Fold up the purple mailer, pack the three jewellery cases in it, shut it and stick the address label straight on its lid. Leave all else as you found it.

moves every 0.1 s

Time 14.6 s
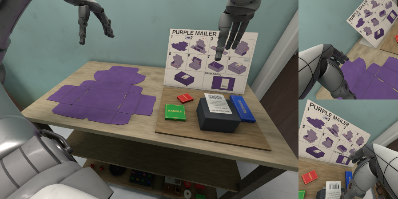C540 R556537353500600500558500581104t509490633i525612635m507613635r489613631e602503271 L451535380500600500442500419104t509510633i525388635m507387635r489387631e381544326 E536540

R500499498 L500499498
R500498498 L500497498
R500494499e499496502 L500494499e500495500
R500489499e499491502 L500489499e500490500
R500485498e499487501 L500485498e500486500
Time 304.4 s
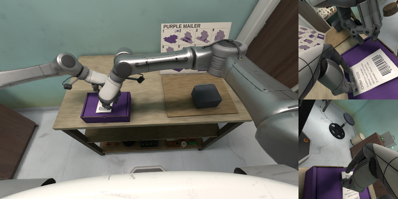C556 R457632329482598511441498419007t516534635i517567635m507547580r489543571e564572336 L443641351503600500401503488017t514474635i516429635m507453580r489456572e364566290 E497556

R514501509481511511500 Lt502490499
R513501509481511511500 Lt502490498
R513501509481511511500 Lt502489498
R514502509481511511500 Lt502488498
R513503508482511511500e519527483 Lt502488498
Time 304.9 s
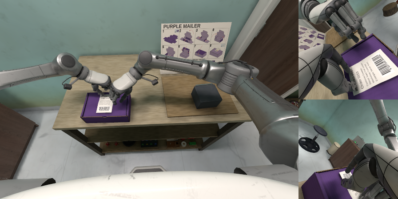C556 R464632333462591482430459441007t516534635i517567635m507547580r489543571e579588328 L443641351503600500401503488015t515472635i516429635m507453580r489456572e364566290 E497556

R512506507485510509500 Lt502488498
R509509505488508507500
R506512503492505505500 Lt502487498
R502516500 Lt502488498
R501516499 L503508498500500498500
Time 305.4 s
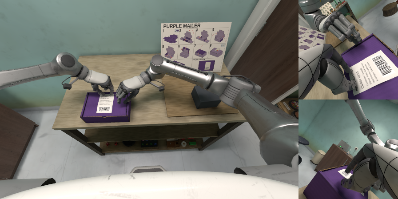C556 R467637335449581471430441460007t516534635i517567635m507547580r489543571e583599321 L443641351503600501401503488011t515468634i516429635m507453580r489456572e364566289 E497556

R501515499500500500500 Lt502490498
R501510500 L503506495t502491498
R501506499 L504504491
Rt499492502 L503502486t501495499
Rt498489502 L501501482t500500499
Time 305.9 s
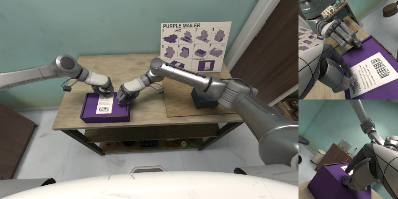C556 R467641335449581471430441460000t517543632i517567635m507547580r489543571e582601320 L444641348504600501401504488002t517460632i516430635m507453580r489456572e362566287 E497556

Rt498487503 L500501479t499504501
Rt497486503 L500501479t498508501
Rt497485504 L501500480t498508502
Rt497484504 L501500481t498508502
Rt497483504 L501501481t499506501
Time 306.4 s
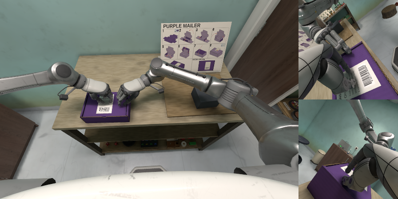C556 R467641335449581471430441460000t517541633i517567635m507547580r489543571e582601320 L444641338505600501401505488009t516467634i516429635m507453580r489456572e359564282 E497556

Rt497482503 L501501480t499505501
Rt497481503 L501501480
Rt496480503 L500501481
Rt496479504 L500501486
Rt496478504 L501501493
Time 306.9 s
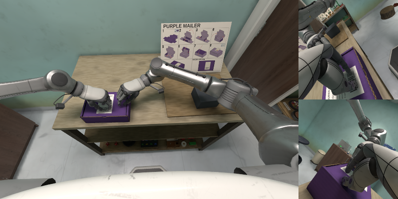C556 R467640335449581471430441460001t517539633i517567635m507547580r489543571e582601320 L444641329505600501401505488013t515470634i516429635m507453580r489456572e356562277 E497556

Rt496477504
Rt496476503
Rt496475503
Rt496474503 Lt500500501
Rt495473503 Lt500500501
R501498499t494468502i499504500 Lt499504500i500496500
R501486497500499500500t494463501i499507500 Lt499508499i500493500
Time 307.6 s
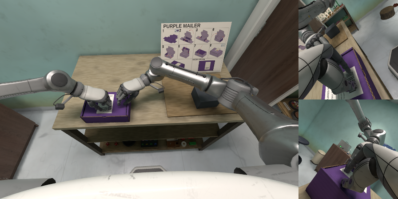C556 R466638335449581471430441460012t515530635i517569635m507547581r489543571e583600320 L445641328505600501401505488014t515471635i516428635m507453580r489456572e356562278 E497556

R503477497t494461498i499510500e506486507 Lt498513499i500490500
R504473496t496470496i500511500 Lt497518499i500489500
R507472494501500498500t498488497i500512500 L499493497t497522499i500489500
R512473491502501495500t501509500i500512500 L497481493t497522498i500489500
R522476488504503491500t502513502i500510500 L494473491t499507500i500493500
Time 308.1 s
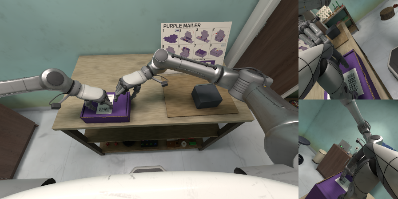C556 R470626332452583472428444459050t510499633i516585635m507547581r489543571e589591323 L444638326505600501401505488044t511493633i516413636m507453580r489456572e355559275 E497556

R534479485506505487500t502511501 L490472491500499500500t500497501
R541482484507506485500i500503500e538451502 L482476492t501493502
R543484484507506484500e536447499 L471480493t501495501
R542484484507506483500t500501500 L461482493
R542484484507506482500 L455484493
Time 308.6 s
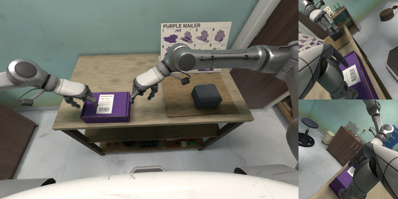C556 R494616325479597490410477464042t512510634i516591635m507547581r489543571e610564323 L428624322505600501401505487042t512490634i516409635m507453580r489456572e349548262 E497556

R542485484507506483500 L453485493
R543485484507506483500 L453484493
R532489488505505487500 L454484494
R514496495502502494500 L454485494
R503500499 L453485494
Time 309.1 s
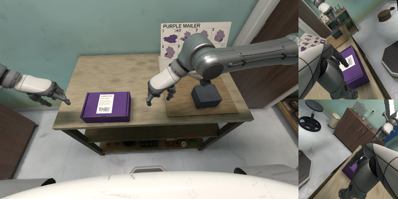C556 R510611320499600500404499470042t512511634i516591635m507547581r489543571e620549318 L402616319505600501401506487042t512490634i516409635m507453580r489456572e347536246 E497556

L453485494
L466488495
L486494497
L498499498
hold
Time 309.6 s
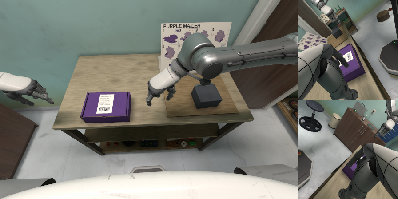C556 R510611320500600500405500470042t512511634i516591635m507547581r489543571e620549318 L390612317505600501401505487042t512490634i516409635m507453580r489456572e347530241 E497556

hold
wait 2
R501500498
hold
R501500498 L501500499
hold
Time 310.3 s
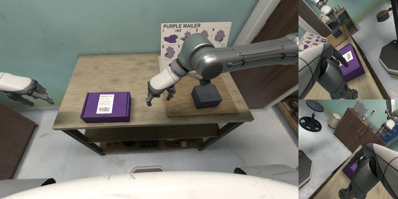C556 R510611320500600500405500470042t512511634i516591635m507547581r489543571e620549318 L390612317505600501401505487042t512490634i516409635m507453580r489456572e347530241 E497556

hold
hold
hold
hold
hold
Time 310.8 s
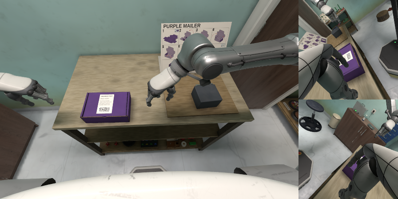C556 R510611320500600500405500470042t512511634i516591635m507547581r489543571e620549318 L390612317505600500401505487042t512490634i516409635m507453580r489456572e347530241 E497556

hold
hold
hold
hold
hold
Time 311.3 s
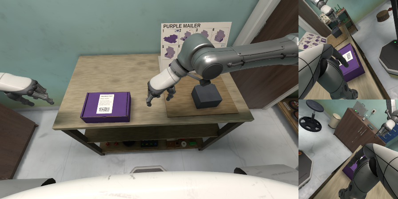C556 R510611320500600500405500470042t512511634i516591635m507547581r489543571e620549318 L390612317505600500401505487042t512490634i516409635m507453580r489456572e347530241 E497556

done
